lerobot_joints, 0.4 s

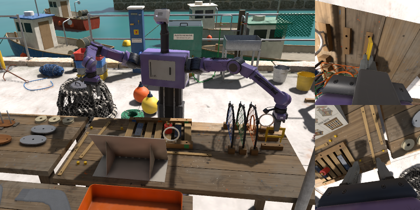R joints 142 62 44 101 78 107 -4, 488 -353 345, 0 0 -100, -1 -100 0, 50. L joints 129 61 -38 49 22 -69 50, 296 791 154, 0 1 -100, 98 17 0, 5. Torso joints 829. Base. Camera 1780 515 1033, -84 -28 -46, -31 95 -2
{"right_j1.pos": 142.1, "right_j2.pos": 61.9, "right_j3.pos": 43.7, "right_j4.pos": 100.8, "right_j5.pos": 78.2, "right_j6.pos": 106.7, "right_j7.pos": -4.4, "right_grip.pos": 53, "left_j1.pos": 129.0, "left_j2.pos": 60.5, "left_j3.pos": -37.9, "left_j4.pos": 48.6, "left_j5.pos": 22.1, "left_j6.pos": -69.3, "left_j7.pos": 50.4, "left_grip.pos": 5, "t1.pos": 829.5, "forward.pos": 0.0, "left.pos": 0.0, "turn_left.pos": 0.0}

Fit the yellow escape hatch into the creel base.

{"right_j1.pos": 142.2, "right_j2.pos": 61.9, "right_j3.pos": 43.7, "right_j4.pos": 100.8, "right_j5.pos": 78.2, "right_j6.pos": 106.7, "right_j7.pos": -4.4, "right_grip.pos": 53, "left_j1.pos": 141.6, "left_j2.pos": 52.4, "left_j3.pos": -44.6, "left_j4.pos": 50.1, "left_j5.pos": 22.6, "left_j6.pos": -81.1, "left_j7.pos": 47.9, "left_grip.pos": 0, "t1.pos": 829.5, "forward.pos": 0.0, "left.pos": 0.0, "turn_left.pos": 0.0}
